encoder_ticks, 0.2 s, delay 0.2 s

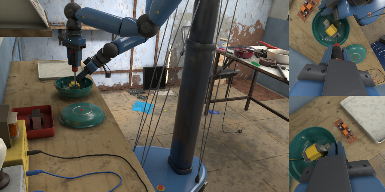R joints -25 -9 85 -43 -51 70, 480 -159 859, 65 -28 -70, -42 -91 -2, 10. L joints -30 25 76 0 -101 -111, 516 -37 978, 0 0 -100, -63 78 0, 33. Torso joints 828. Base. Camera 665 1119 1350, -37 -83 -41, -93 37 8
1762,1951,3012,1558,1462,2849,10,1707,2328,2917,2050,901,786,33,828,0,0,2048

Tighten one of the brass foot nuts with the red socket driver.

1758,1956,3007,1553,1449,2849,0,1707,2331,2912,2049,898,187,48,828,0,0,2048
